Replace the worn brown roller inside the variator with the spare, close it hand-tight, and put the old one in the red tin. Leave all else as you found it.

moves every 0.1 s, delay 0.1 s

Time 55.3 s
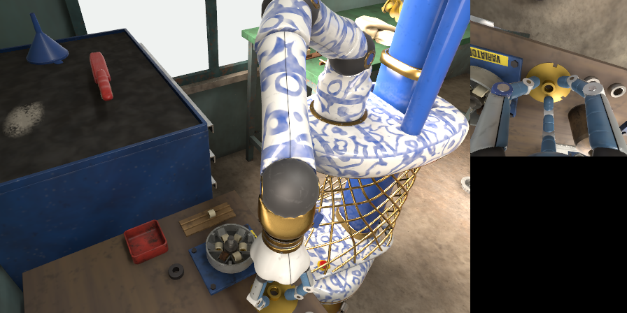C540 R516637324500600500524500403034t500476647i521512647m478513646e523543399

R494470502503494497500t500503500i497498500m504498500
R484467506503493497500t500502500m504498500
R473469511503492497500t500504498i495498498m504498498
R464479516503492496500t500501500i499500500m501499500
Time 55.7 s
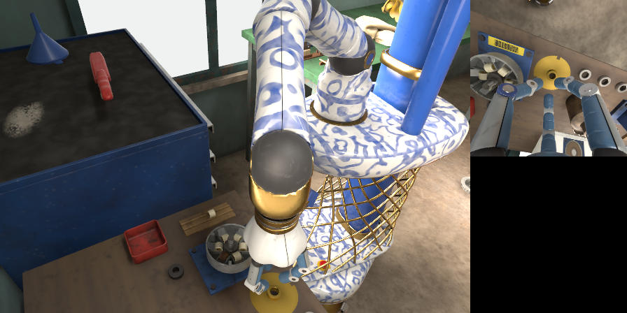C540 R513625325503600503531502405023t500481647i517509647m483510646e523540401

R459493518503492496500
R462503516503492496500m500500501
R470509512503493497500
R483513507502495498500
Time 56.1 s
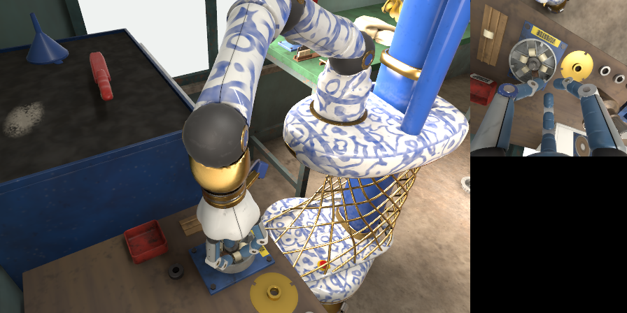C540 R497620332509599507543503410020t500482647i515509646m484509646e517544404

R494513503501497499500
R499508501
R500503500500499500500
R500500500
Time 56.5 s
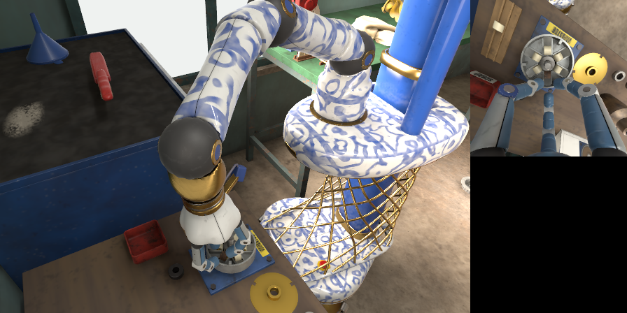C540 R492625334510599510548504412020t500482647i515509646m484509646e515549403

hold
R500500500
R500503500
R500506500e496505501
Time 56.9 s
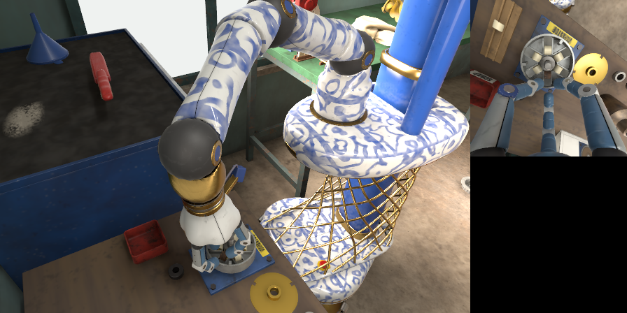C540 R492625334510599510549503413020t500482647i515509646m484509646e515549403

R500507501
R500506501
R500505501
R500505501
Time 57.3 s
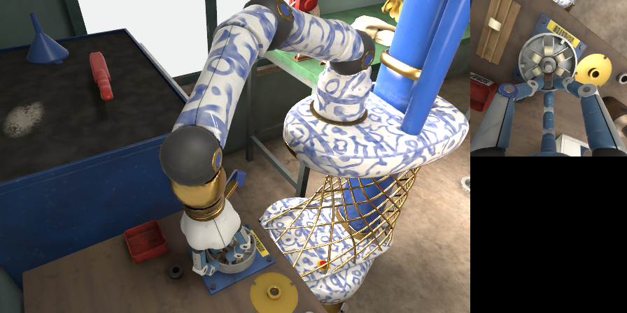C540 R492628335510599510549504413020t500482647i516509646m484509646e513551403

R501505501
R501505501
R501505501
R500504501
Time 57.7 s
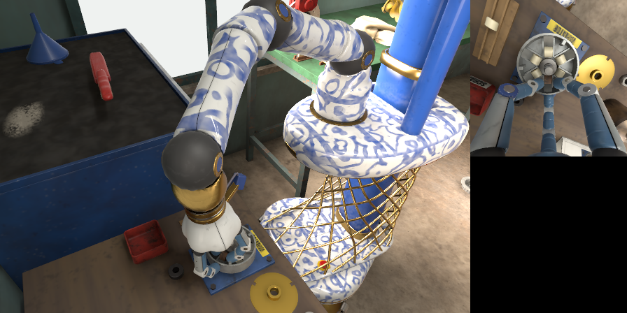C540 R492630335510599510549503413020t500482647i516508646m484509647e513551404

R500502500
Rm501499500
Ri500501500
hold
Rt500503500i498500501
R501500501t500505500i496498501m500499500
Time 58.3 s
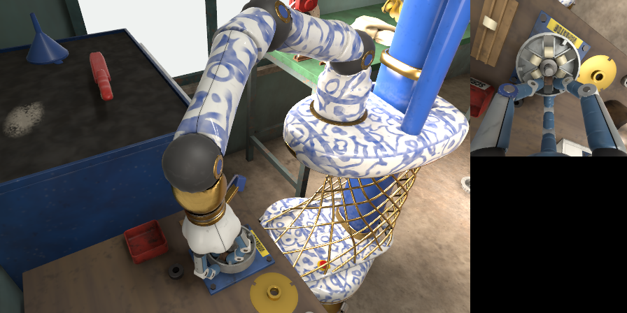C540 R492631335510599510549503413020t500482647i515508646m484510647e513551404

Rt500505500i496498500
R501501501t500500499i495497500
Rt500503498i496498498m505497498
R500498500i497498498
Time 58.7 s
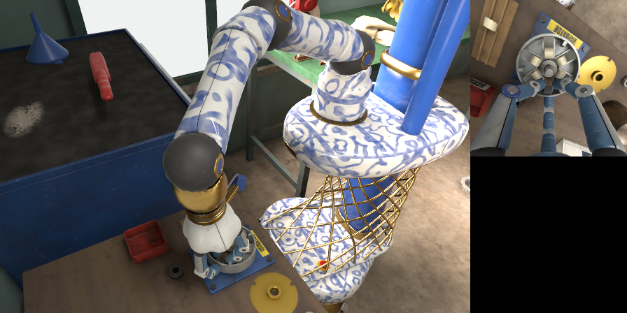C540 R493631335510599510549503413018t500484647i512507648m483510647e513551404

R500495500i498499498
R500492501m504497498
R501490501
R500489501
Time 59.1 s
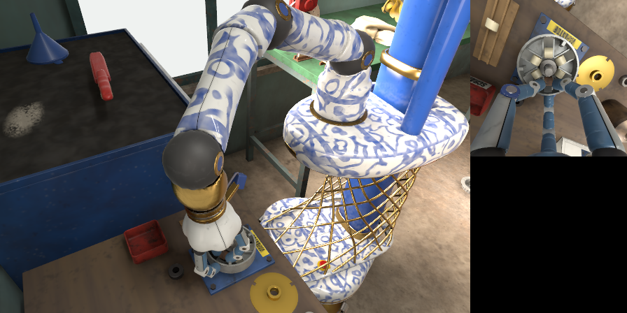C540 R493629335510599510549503413017t500485646i513508647m484510647e513550404

R500488501
R500488500i498496498
R500489500
R500493500
